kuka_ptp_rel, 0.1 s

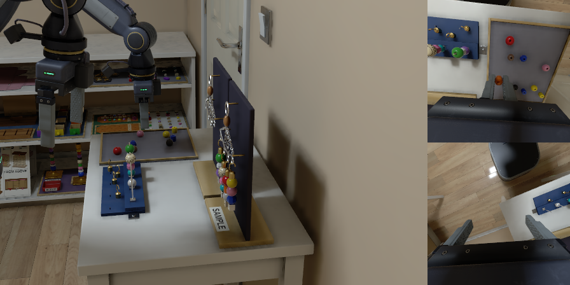R joints 1 7 -4 98 -19 80 18, 377 -311 268, -11 2 -99, 30 95 -2, 110. L joints -11 44 -5 87 -21 54 21, 527 155 96, 0 0 -100, 0 100 0, 15. Torso joints 515. Base. Camera 486 -1196 594, 15 91 -38, 99 -16 0

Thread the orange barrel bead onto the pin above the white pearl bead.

L: PTP_REL {A1 -2.62, A2 0.85, A3 0.17, A4 -0.14, A5 0.24, A6 0.22, A7 2.68}
L: GRIP(10.9)
